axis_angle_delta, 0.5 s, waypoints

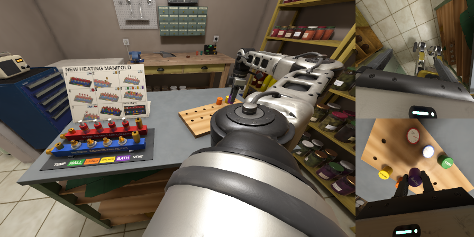R 90 -734 112, 0 0 -100, -27 96 0, 32. L 305 264 319, 0 0 -100, 0 -100 0, 110. Base. Head -62 38. Camera 80 -76 428, 37 -69 -62, -88 -47 0

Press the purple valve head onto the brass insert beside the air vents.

right position: 7.0 9.9 1.0; rotation: 0.01 0.00 1.00 36.6; gripper: 2.2
left position: 0.0 0.0 0.0
base: 0.0 0.0 0.0
